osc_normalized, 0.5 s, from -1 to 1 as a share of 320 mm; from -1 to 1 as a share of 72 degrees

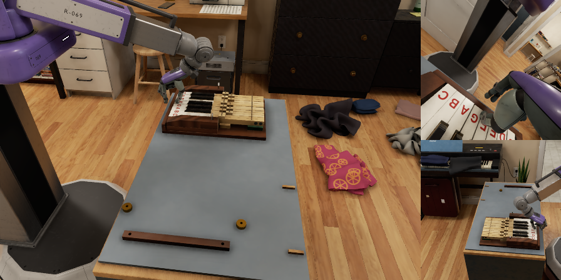R 430 235 72, -5 0 -100, -100 -1 5, 27, tips 15 25 122, 24 66 123, 7 68 123, -8 29 68, -17 30 60. Base. Camera 699 -758 663, -9 79 -61, 99 12 0

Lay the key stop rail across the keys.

[0.107, -0.110, 0.133, 0.003, -0.001, -0.118, 0.40, 0.000, 0.008, -0.001, 0.000, 0.000, 0.000, 0.000, 0.000, 0.000, -0.001, 0.005, 0.020, -0.001, 0.005, 0.018, 0.000, 0.000, 0.000]
